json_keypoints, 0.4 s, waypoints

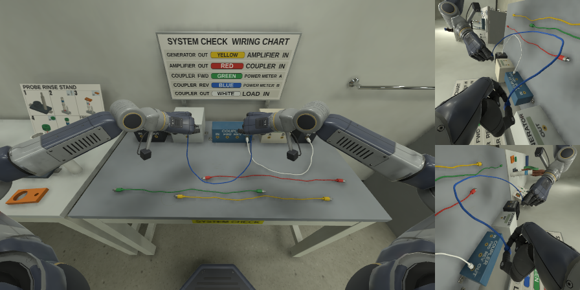R 569 -125 201, 71 0 -70, 0 100 0, 3, tips 18 33 106, 18 58 108, 6 45 62, -10 43 56, -22 42 51. L 570 118 201, 71 0 -71, 1 100 1, 3, tips 18 -34 106, 18 -58 108, 6 -45 63, -10 -44 55, -22 -42 50. Base. Head 0 44. Camera 115 1 563, 72 0 -70, 0 -100 0
{"right": {"points": [483.5, -124.7, 285.1, 568.7, -136.6, 200.6, 568.8, -113.6, 200.6], "thumb": [17.7, 33.5, 106.4], "index": [18.3, 58.1, 108.1], "middle": [6.4, 44.8, 62.1], "ring": [-10.5, 43.1, 55.7], "little": [-22.1, 41.7, 51.1]}, "left": {"points": [484.6, 117.7, 285.7, 569.6, 129.1, 201.0, 569.5, 106.0, 200.9], "thumb": [17.7, -33.5, 106.3], "index": [18.2, -58.2, 108.2], "middle": [6.5, -44.9, 62.8], "ring": [-9.9, -43.5, 55.5], "little": [-21.8, -41.9, 50.5]}, "base": [0.0, 0.0, 0.000], "head": [0.001, 0.767]}

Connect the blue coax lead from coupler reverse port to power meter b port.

{"right": {"points": [483.9, -126.7, 284.7, 569.1, -137.0, 200.2, 569.1, -117.0, 200.2], "thumb": [17.9, 37.5, 104.3], "index": [19.3, 52.1, 105.1], "middle": [6.4, 44.3, 63.3], "ring": [-10.2, 42.7, 55.7], "little": [-21.4, 40.8, 51.8]}, "left": {"points": [485.0, 115.7, 285.9, 570.0, 125.7, 201.1, 569.9, 105.7, 201.0], "thumb": [17.7, -37.6, 104.3], "index": [19.2, -52.2, 105.1], "middle": [6.5, -44.2, 63.7], "ring": [-10.0, -43.8, 55.3], "little": [-21.0, -40.7, 51.5]}, "base": [-0.2, -111.4, 0.002]}
